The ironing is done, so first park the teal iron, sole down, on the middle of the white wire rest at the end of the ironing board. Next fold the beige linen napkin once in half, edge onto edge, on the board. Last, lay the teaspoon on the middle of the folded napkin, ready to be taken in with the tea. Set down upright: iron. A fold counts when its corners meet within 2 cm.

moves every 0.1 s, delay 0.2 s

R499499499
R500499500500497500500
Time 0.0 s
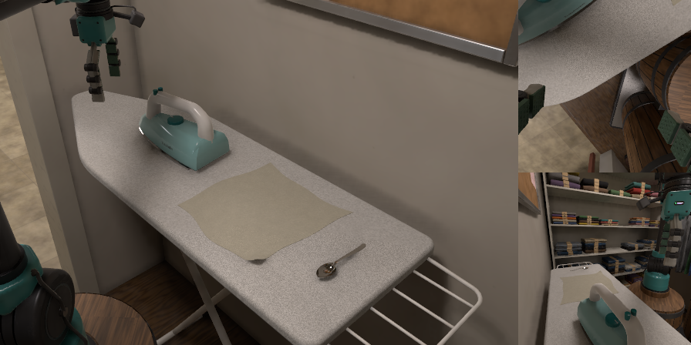C534 R420617504500600500496500400116

R502499503500493500497
R505498505500489500500
R506498507500484500495
R507498508500482500500
R507498508500481500500
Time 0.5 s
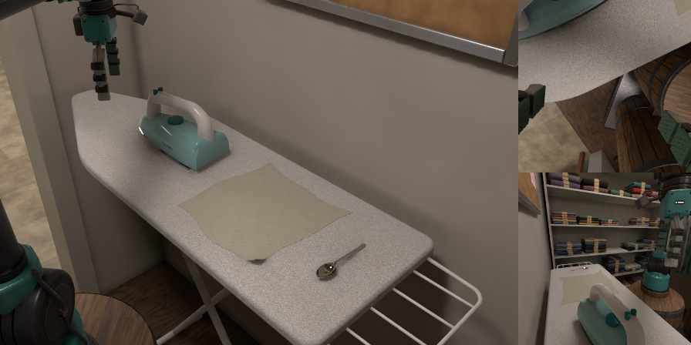C534 R421616505500600500508500400113

R507498508500481500500
R507499508500481500497
R507499508500481500500
R507499508501481499500
R507499508501481499500
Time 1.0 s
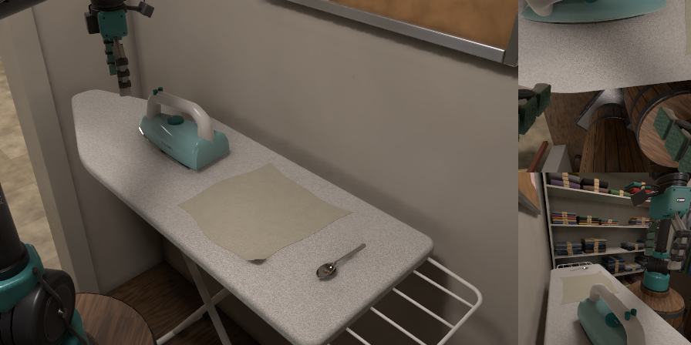C534 R425616510499600500543500410108

R506499508500482500496
R507499508500482500500
R507499508500481500500
R507499508500481500500
R507499508500481500497
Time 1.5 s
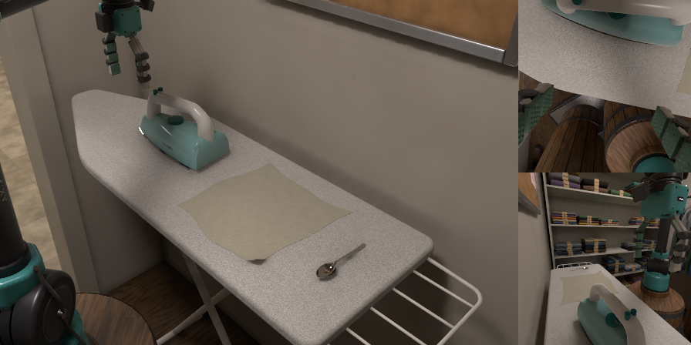C534 R429616515500600500571500430104

R507500508500481500500
R507500507500481500500
R507500508501482499500
R507500508501482499495
R507500508500481500500
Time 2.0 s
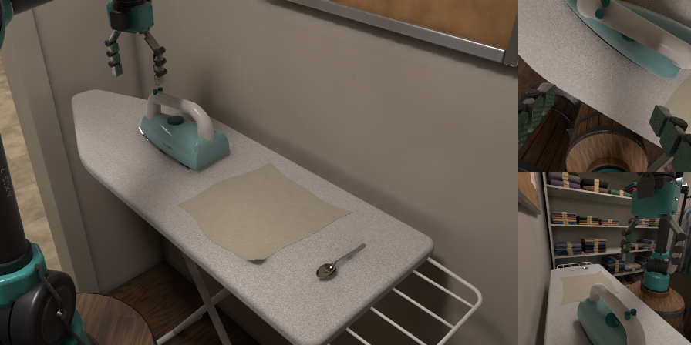C534 R433617520500600500591500459101

R507501508500481500500
R507501508500481500500
R507501508500481500497
R507501508500481500500
R507501509501482500500
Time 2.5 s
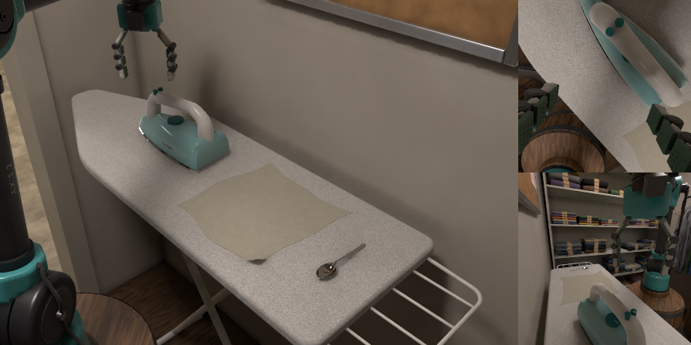C534 R437618524500600500600500494095

R507501508501482500500
R508501508500481500496
R508501508500481499500
R508502508500481499500
R507502508500481500500
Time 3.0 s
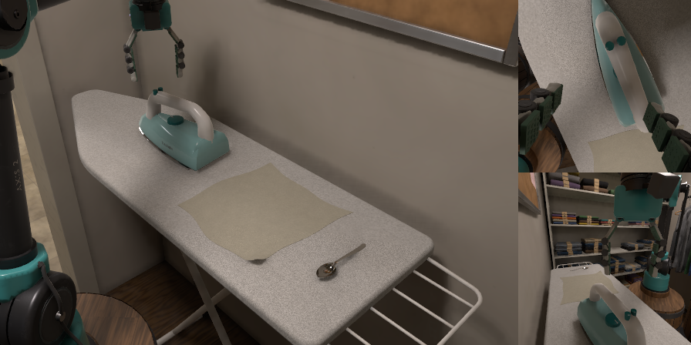C534 R442619529500600500596501529089

R507502508500481500496
R507502508501482500500
R507502508501482500500
R506502507500484500500
R505501505500487500500
